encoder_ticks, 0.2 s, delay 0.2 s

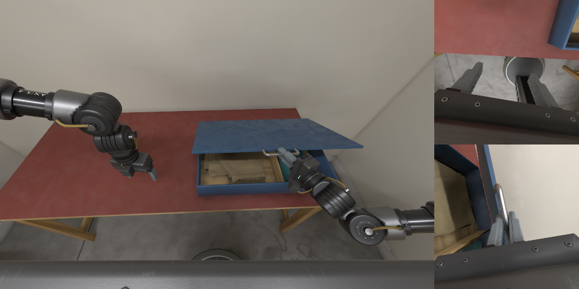R joints 48 60 -115 131 60 -23 -51, 472 -229 319, 88 45 -15, 16 0 99, 10. L joints 99 40 -120 125 -66 -8 -15, 412 271 261, 0 0 -100, -13 -99 0, 84. Torso joints 931. Base. Head 0 52. Camera 122 2 812, 62 0 -79, 0 -100 0
2592,2730,744,3540,2736,1792,1470,10,3178,2498,683,3474,1297,1962,1874,84,931,0,0,2048,2047,2639

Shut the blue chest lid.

2553,2712,739,3501,2766,1821,1459,7,3177,2495,684,3469,1297,1965,1872,84,931,0,0,2048,2047,2639
